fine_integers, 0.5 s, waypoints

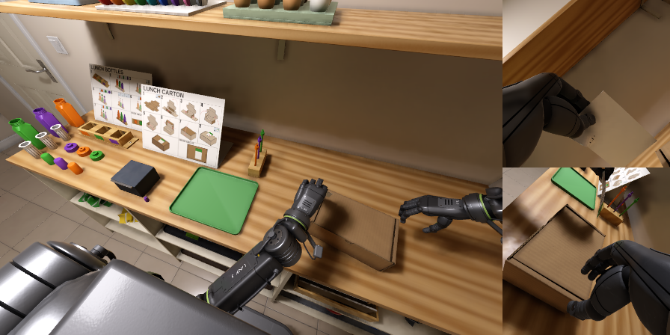R 497 -315 150, -5 1 -100, 26 97 0, 40, tips 13 13 104, 18 66 105, 3 66 105, -11 66 102, -23 68 92. L 482 -44 199, 85 -16 -50, -47 19 -86, 0, tips 13 -40 102, 18 -46 105, 4 -45 105, -9 -36 100, -23 -41 91. Base. Head 21 48. Camera 126 26 635, 62 24 -74, 36 -93 0
49750,-31478,14986,-4035,-30639,-40,4008,1271,1311,10442,1756,6580,10496,316,6577,10494,-1055,6612,10209,-2295,6758,9160,48220,-4412,19920,-13451,18053,-9573,0,1303,-3970,10198,1758,-4578,10520,351,-4521,10468,-905,-3622,9975,-2255,-4091,9132,0,0,0,3661,8375

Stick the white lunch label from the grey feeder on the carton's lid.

49745,-30903,14951,-4017,-30726,-236,3974,1270,1269,10483,1838,6588,10543,396,6629,10541,-1059,6620,10206,-2299,6787,9165,48272,-4507,19882,-13416,18085,-9571,1,1703,-6770,8398,1558,-1778,8720,443,-3049,9493,-902,-3604,9964,-2255,-4191,9132,1,-437,0,3635,8377
